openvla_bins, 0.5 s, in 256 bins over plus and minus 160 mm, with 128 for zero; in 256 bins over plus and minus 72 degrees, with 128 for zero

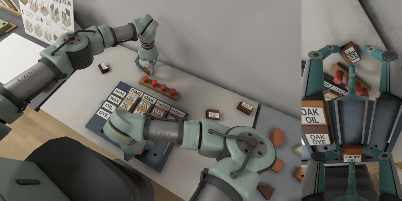R -53 183 597, 8 50 86, 50 73 -47, 46, tips 0 -33 146, 31 19 147, -20 12 145. L -11 -172 805, 1 47 88, 64 -68 35, 67, tips 0 42 146, 35 -21 146, -36 -20 146. Base. Camera 655, -2 -47 -88

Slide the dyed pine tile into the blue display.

126 129 132 132 123 130 54 128 128 128 128 128 128 128 128 128 128 128 128 128 128 128 120 128 128 128 128 128 128 128 128 128 128 128 128
